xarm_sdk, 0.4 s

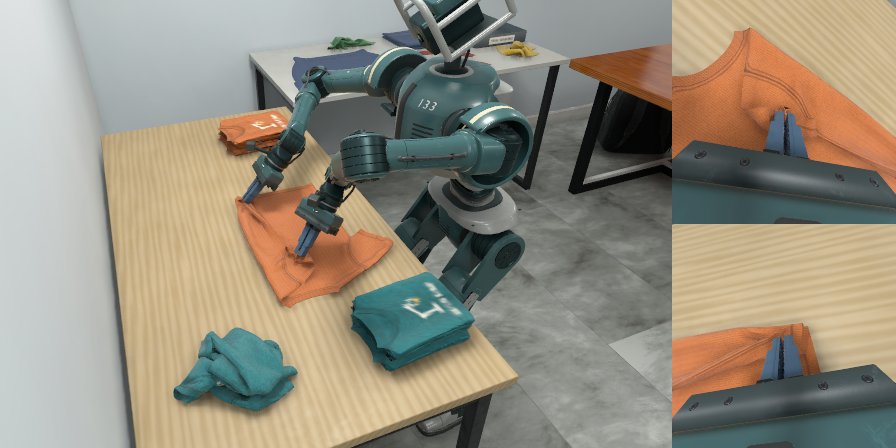R 493 -257 807, 66 -2 -75, 1 -100 3, 4. L 429 45 815, 58 21 -79, 43 -90 8, 4. Base. Camera 723 1043 1619, -30 -76 -57, -93 36 0
right.set_servo_cartesian([492.6, -257.1, 806.8, 177.7, -41.6, 2.1])
right.set_gripper_position(29)
left.set_servo_cartesian([429.2, 45.1, 815.2, 174.1, -37.4, 29.4])
left.set_gripper_position(30)
base.move(0.0, 0.0, 0.0)

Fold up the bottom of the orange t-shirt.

right.set_servo_cartesian([501.0, -257.2, 814.8, 178.0, -42.2, 1.9])
right.set_gripper_position(40)
left.set_servo_cartesian([441.2, 45.8, 827.1, 174.6, -37.8, 27.6])
left.set_gripper_position(0)
